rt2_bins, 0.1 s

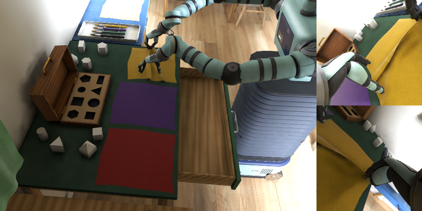R 718 -131 840, 0 0 -100, 100 -4 0, 0, tips 15 42 101, 18 53 105, 5 49 104. L 715 61 846, 1 0 -100, -100 4 -1, 73, tips 13 5 105, 17 -79 107, 3 -83 105. Base. Camera 681 1032 1728, -1 -65 -76, -100 -4 5

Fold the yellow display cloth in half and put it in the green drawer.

0 128 128 128 128 128 128 255 128 128 128 128 128 128 128 128 128 127 128 127 128 128 128 23 128 128 128 128 128 128 128 128 128 128 128 128
